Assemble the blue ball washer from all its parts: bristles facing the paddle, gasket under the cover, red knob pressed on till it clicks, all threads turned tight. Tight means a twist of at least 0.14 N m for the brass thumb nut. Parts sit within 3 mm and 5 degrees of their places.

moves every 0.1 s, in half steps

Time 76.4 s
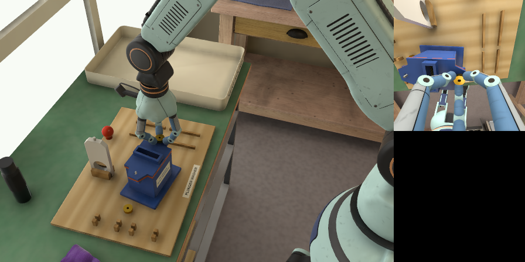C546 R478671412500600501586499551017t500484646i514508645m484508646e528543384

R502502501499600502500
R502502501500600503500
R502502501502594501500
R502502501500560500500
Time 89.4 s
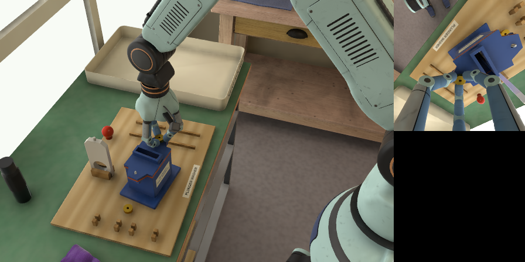C546 R478672412500600501400500504015t500486645i515507645m486507645e528543384

hold
R499502502500514500500t501525484
R499502502500528500500
R499502502500522500500
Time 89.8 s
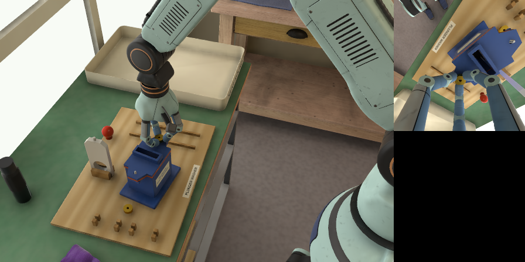C546 R478672412500600501401500514015t500486645i515507645m486508645e528543384

hold
hold
R499502502502512501500
R499502502502524501500
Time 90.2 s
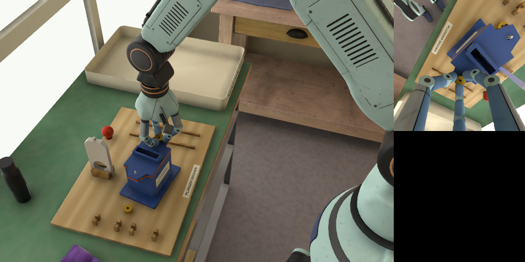C546 R478672412501600501402500519015t500486645i515507645m486508645e528543384

R499502502500518500500t501525484i464488475
hold
R499502502500502500500
hold
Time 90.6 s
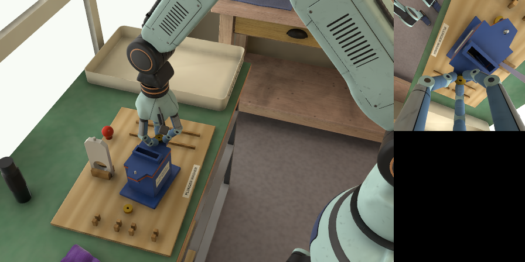C546 R478672412501600502404500529015t500486645i515507645m487509645e528543384

Rt501525484i464489474
R499502502500502500500t501524484
R499502502500514500500t501524484
R499502502500524500500t501524485
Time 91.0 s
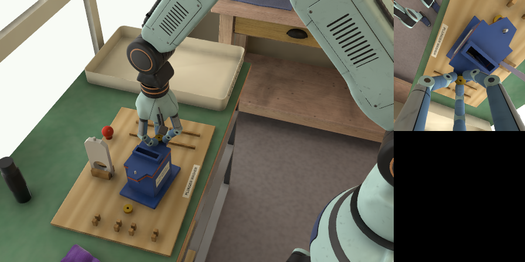C546 R478672412501600501406500533015t500487645i515507645m486509645e528543384

R497502500500518500500t501525484i462488472m530480475
Rt501525484m530479474
Rt501525484
Rt501525484
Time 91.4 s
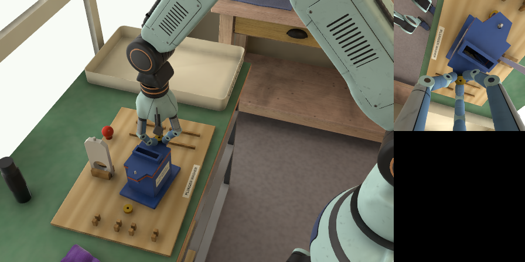C546 R478672412501600501408500540015t500487645i515507645m486509645e528543384

Rt501520489i471487481m524484483
Rt500507496i489497495m509494495
R499500502t500499500i501500500m499500500
Rt500497500i502502500m498502500
Rt500496500i503503500m496502500
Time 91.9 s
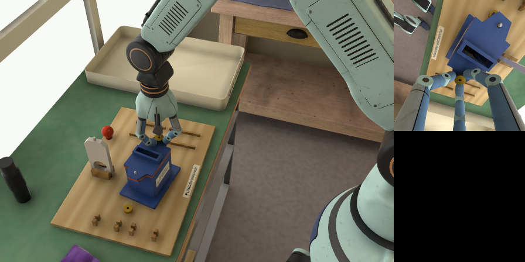C546 R478672412501600501409500540021t500483646i518508646m484510646e528543384

Rt500488500i508507500m490505500
Rt500488501i509508501m491504501
Rt500492501i505504501m494503501
hold
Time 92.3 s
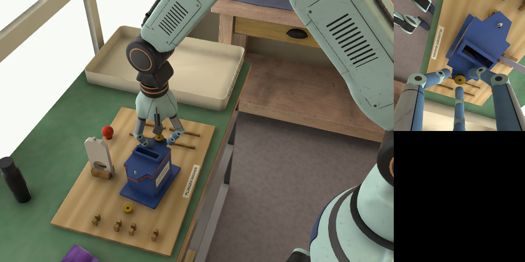C546 R478672412501600501409500540040t500472646i524514646m476514646e528543384

hold
Ri501501500
Ri501501501
hold
R500500500
R500498500
R500486500
R498470499500496500500
R496446495501482498500i500500499
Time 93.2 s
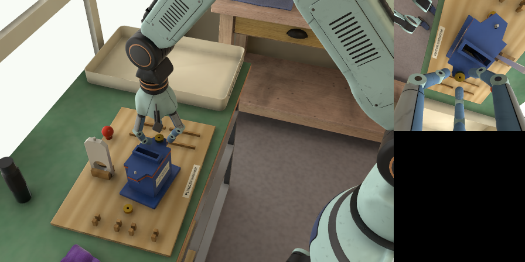C546 R478668412501600501408500539041t500471647i525515647m476514646e529541383

R494424488502464497500
R486412472502446497500
R474414455502434494500
R463428436503422492500
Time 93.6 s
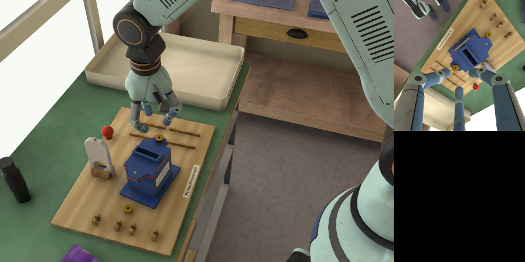C546 R476653408502600504400501509041t500471647i525514646m476514646e535534376

R454446422502414491500
R450472414500410490500
R450496411501406488500
R455530417500404487500
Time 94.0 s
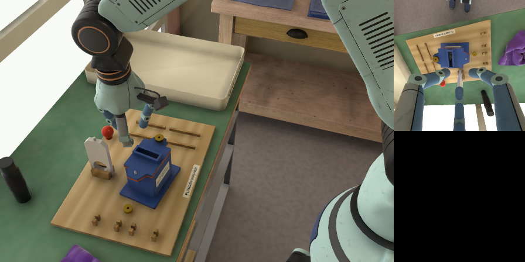C546 R464643388506599508421510439041t500471647i525514646m476514646e532533367

R461562430498404486500
R472588451497408485500
R480600467497410485500
R487604480497418488500
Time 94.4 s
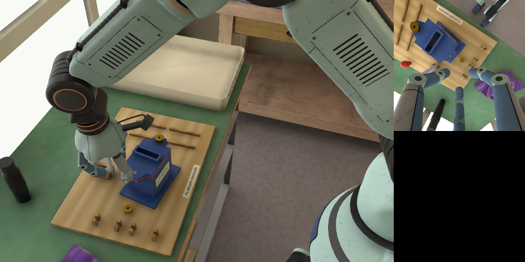C546 R458661377510599512481514403041t500471647i525514646m476514646e519544363

R493604487496424489500
R496596492496438489500
R498584496497452490500
R498562499498468496500
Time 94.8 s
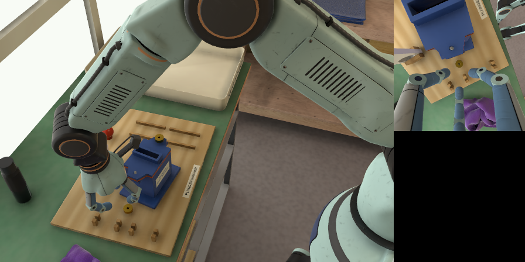C546 R457682375513598515530511405041t500471647i525514646m476514646e508557362

R500540500498482499500
R502516501
hold
R500500500500500500500
